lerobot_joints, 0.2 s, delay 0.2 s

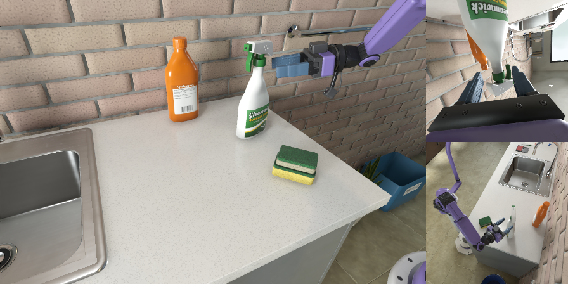R joints 54 -27 39 102 83 83 -140, 525 -98 1104, 44 88 -17, -89 45 0, 60. Camera 25 329 1305, 74 -36 -57, -43 -90 2
{"j1.pos": 54.0, "j2.pos": -26.9, "j3.pos": 38.5, "j4.pos": 101.9, "j5.pos": 83.2, "j6.pos": 82.6, "j7.pos": -139.9, "grip.pos": 64}

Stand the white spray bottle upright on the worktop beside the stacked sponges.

{"j1.pos": 52.1, "j2.pos": -16.6, "j3.pos": 32.4, "j4.pos": 107.2, "j5.pos": 76.9, "j6.pos": 88.0, "j7.pos": -140.0, "grip.pos": 64}
